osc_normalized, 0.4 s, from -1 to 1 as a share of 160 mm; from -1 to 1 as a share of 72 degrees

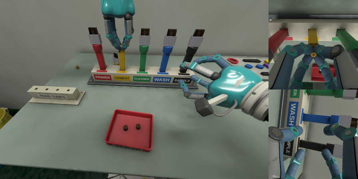R 401 -84 107, 78 56 -27, 56 -45 70, 49, tips 0 -31 123, 31 0 123, 0 31 123, -31 0 123. L 451 125 145, 1 2 -100, 81 -59 0, 6, tips 0 10 123, 10 0 122, 0 -9 123, -10 0 123. Base. Head 12 46. Camera 154 17 268, 68 15 -72, 22 -98 0

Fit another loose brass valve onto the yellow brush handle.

[0.000, 0.000, 0.000, 0.000, 0.000, 0.000, 0.22, 0.000, 0.000, 0.000, 0.000, 0.000, 0.000, 0.000, 0.000, 0.000, 0.000, 0.000, 0.000, -0.001, 0.000, 0.015, 0.000, 0.000, 0.000, 0.79, 0.000, 0.080, 0.027, 0.090, -0.003, 0.035, 0.000, -0.109, 0.044, -0.102, 0.000, 0.043, 0.000, 0.000, 0.000, 0.000, 0.000]
